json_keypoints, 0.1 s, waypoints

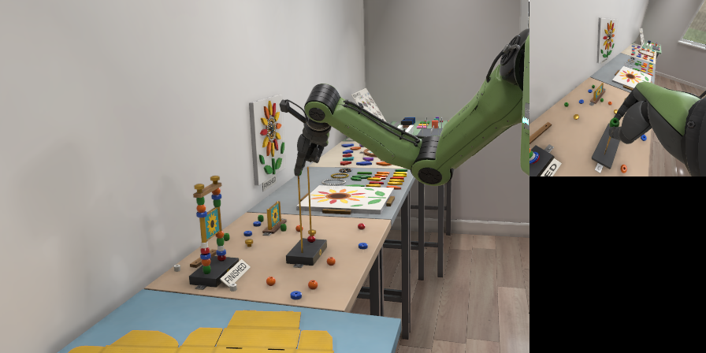R 531 -494 249, 36 -5 -93, -15 -99 0, 7, tips 16 31 124, 16 59 125, 6 45 63, -10 43 56. Base. Camera 401 894 554, 15 -96 -22, -99 -14 -6
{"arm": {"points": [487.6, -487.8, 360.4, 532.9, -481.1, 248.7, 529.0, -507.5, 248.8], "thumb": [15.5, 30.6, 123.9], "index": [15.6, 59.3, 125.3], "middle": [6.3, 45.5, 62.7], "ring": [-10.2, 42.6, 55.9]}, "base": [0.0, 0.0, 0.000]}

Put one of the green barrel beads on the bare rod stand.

{"arm": {"points": [471.3, -483.5, 324.7, 531.4, -484.0, 220.3, 528.1, -503.8, 220.5], "thumb": [16.7, 44.6, 119.5], "index": [17.7, 45.6, 120.4], "middle": [6.2, 45.5, 62.7], "ring": [-10.2, 42.6, 55.8]}}
